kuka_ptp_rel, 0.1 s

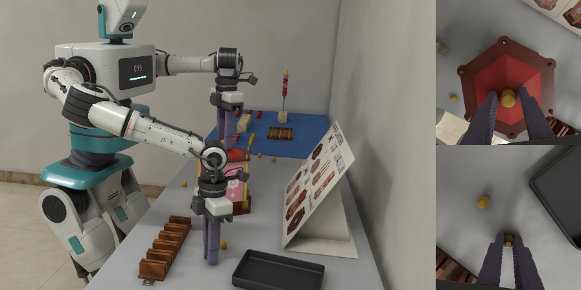R joints 86 44 -108 68 95 -70 -20, 552 -343 17, 0 0 -100, 70 -71 0, 16. L joints 94 8 -83 81 92 -98 -58, 461 -14 206, 0 0 -100, 75 -67 0, 36. Torso joints 314. Base. Camera 869 -1168 559, -33 90 -28, 93 36 3

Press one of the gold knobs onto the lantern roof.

R: PTP_REL {A1 0.35, A2 0.19, A3 0.11, A4 0.32, A5 0.00, A6 -0.38, A7 0.11}
R: GRIP(0.0)
L: PTP_REL {A1 0.29, A2 0.05, A3 0.25, A4 -0.01, A5 0.24, A6 -0.33, A7 -0.01}
